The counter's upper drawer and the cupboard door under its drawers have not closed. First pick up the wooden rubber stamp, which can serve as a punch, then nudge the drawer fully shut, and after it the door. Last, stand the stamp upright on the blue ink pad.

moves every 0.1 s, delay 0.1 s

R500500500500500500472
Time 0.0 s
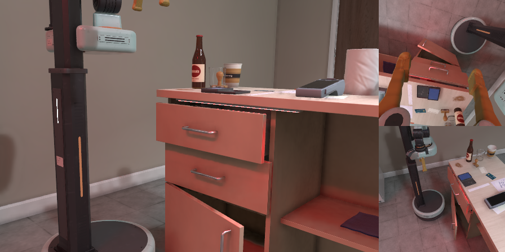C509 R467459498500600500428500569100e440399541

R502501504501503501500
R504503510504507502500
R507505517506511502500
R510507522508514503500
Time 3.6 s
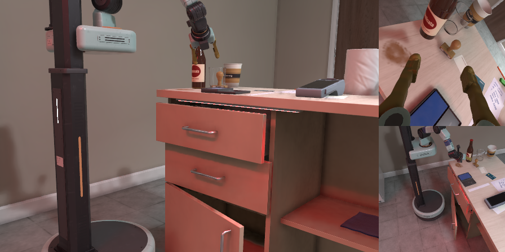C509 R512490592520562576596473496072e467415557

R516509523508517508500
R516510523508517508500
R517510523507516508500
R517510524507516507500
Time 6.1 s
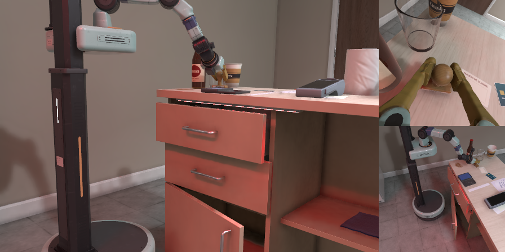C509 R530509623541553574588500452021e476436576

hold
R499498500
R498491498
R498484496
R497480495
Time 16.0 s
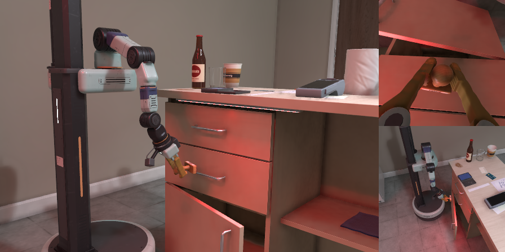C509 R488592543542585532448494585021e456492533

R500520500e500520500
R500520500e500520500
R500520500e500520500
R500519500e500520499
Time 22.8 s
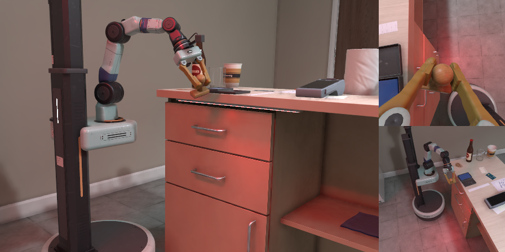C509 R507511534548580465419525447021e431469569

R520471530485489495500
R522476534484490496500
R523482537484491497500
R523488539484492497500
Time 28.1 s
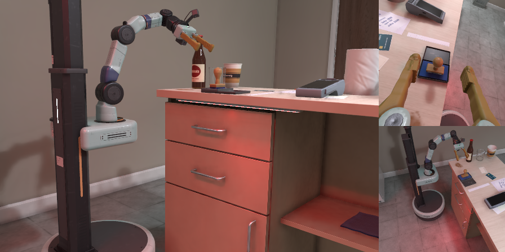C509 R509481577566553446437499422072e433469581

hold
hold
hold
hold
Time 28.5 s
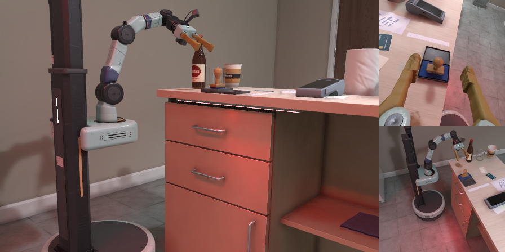C509 R509481577566553446437499422072e433469581

done
